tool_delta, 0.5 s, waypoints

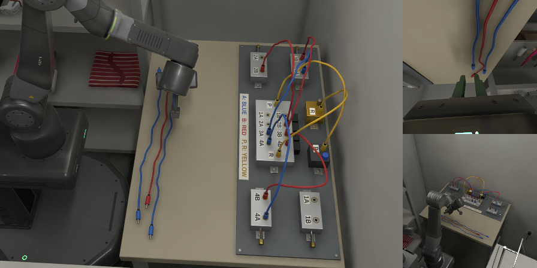R -70 1076 944, -4 76 65, -100 0 -6, 20. Base. Camera 1948, 0 82 57, 100 0 0

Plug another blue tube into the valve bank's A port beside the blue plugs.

R512515521503492504500 B500500500
